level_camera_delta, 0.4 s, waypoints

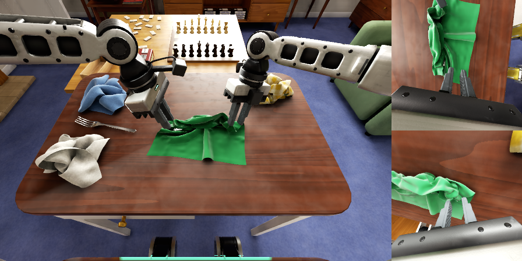R 121 417 334, -17 93 -32, 92 27 29, 24. L -73 359 288, 29 96 -5, -19 0 -98, 16. Base. Head 0 54. Camera 1260, 0 81 58, 100 0 0

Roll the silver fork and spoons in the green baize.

R498470498513486501512 L502529482498480491500 B500500500 E501501
